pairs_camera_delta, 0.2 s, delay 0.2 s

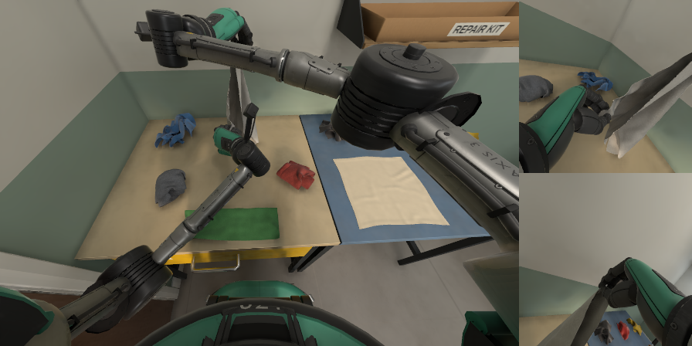R -62 -323 455, 32 -2 95, 35 -93 -14, 0, tips 15 49 120, 22 55 125, 4 54 125, -13 50 122, -28 52 109. L -83 -142 566, 16 -43 89, 98 15 -11, 0, tips 16 -48 121, 21 -58 125, 4 -54 123, -12 -52 122, -28 -54 109. Base. Head 0 46. Camera 1299, 0 -61 -79

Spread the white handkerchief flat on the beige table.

R: position x=+4 y=+4 z=+2 rotation rx=+0.0 ry=-1.1 rz=-1.5 thumb thumb_x=+4 thumb_y=+17 thumb_z=-10 index index_x=-2 index_y=-16 index_z=-7 middle middle_x=+1 middle_y=-7 middle_z=-3 ring ring_x=+0 ring_y=+0 ring_z=+0 | L: position x=-18 y=+6 z=-15 rotation rx=-4.0 ry=+0.7 rz=+1.9 thumb thumb_x=+3 thumb_y=-20 thumb_z=-11 index index_x=-1 index_y=+16 index_z=-6 middle middle_x=+0 middle_y=+4 middle_z=-2 ring ring_x=+0 ring_y=+0 ring_z=+0 little little_x=+0 little_y=+0 little_z=+0 | base forward=+0 left=+0 turn_left=+0.0
